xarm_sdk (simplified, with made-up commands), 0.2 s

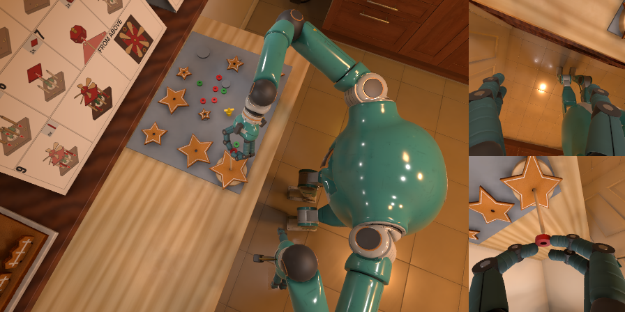R 486 -6 216, 29 50 -82, -71 69 17, 15, tips 0 -21 130, 12 12 131, -12 9 131. L 325 296 228, 0 1 -100, 0 -100 -1, 126, tips 0 75 145, 12 -74 147, -12 -74 147. Base. Camera 468 273 1058, 1 -31 -95, -100 -10 2
right.set_servo_cartesian([486.5, -5.5, 216.1, 168.6, 33.5, -140.4])
right.set_gripper_position(99)
right.move_thumb(0.0, -21.1, 130.1)
right.move_index(11.5, 12.2, 131.1)
right.move_middle(-11.5, 9.3, 130.6)
left.set_servo_cartesian([325.1, 296.3, 228.4, -179.6, -0.2, 0.0])
left.set_gripper_position(850)
left.move_thumb(0.0, 75.1, 145.4)
left.move_index(11.5, -74.0, 146.6)
left.move_middle(-11.5, -74.0, 146.6)
base.move(0.0, 0.0, 0.0)

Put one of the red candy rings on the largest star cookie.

right.set_servo_cartesian([498.0, 5.3, 214.8, 168.3, 33.9, -142.5])
right.set_gripper_position(82)
right.move_thumb(0.0, -19.2, 129.1)
right.move_index(11.5, 9.5, 130.0)
right.move_middle(-11.5, 8.9, 130.0)
left.set_servo_cartesian([324.9, 296.2, 228.9, -179.6, -0.3, 0.0])
